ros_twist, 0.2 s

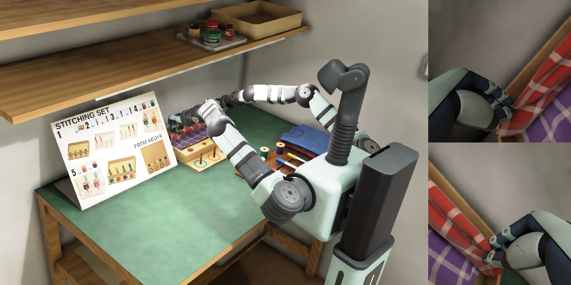R 752 -110 81, 31 3 -95, 95 7 31, 0, tips 12 29 106, 21 41 105, 3 41 106, -8 37 47. L 737 85 79, 30 3 -95, -95 -8 -30, 0, tips 13 -34 103, 20 -44 105, 4 -42 104, -8 -36 47. Base. Camera -497 1061 976, 61 -60 -51, -66 -74 7

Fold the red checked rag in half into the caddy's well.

right_twist: {linear: {x: -0.098, y: -0.010, z: -0.104}, angular: {x: -0.04, y: 0.28, z: 0.00}}
right_gripper: {position: 0.000}
right_thumb: {thumb_x: 0.000, thumb_y: 0.000, thumb_z: 0.000}
right_index: {index_x: 0.000, index_y: 0.000, index_z: 0.000}
right_middle: {middle_x: 0.000, middle_y: 0.000, middle_z: 0.000}
right_ring: {ring_x: 0.000, ring_y: 0.000, ring_z: 0.000}
left_twist: {linear: {x: -0.099, y: -0.008, z: -0.106}, angular: {x: -0.04, y: 0.26, z: 0.00}}
left_gripper: {position: 0.000}
left_thumb: {thumb_x: 0.000, thumb_y: 0.000, thumb_z: 0.000}
left_index: {index_x: 0.000, index_y: 0.000, index_z: 0.000}
left_middle: {middle_x: 0.000, middle_y: 0.000, middle_z: 0.000}
left_ring: {ring_x: 0.000, ring_y: 0.000, ring_z: 0.000}
cmd_vel: {linear: {x: 0.000, y: 0.000}, angular: {z: 0.00}}
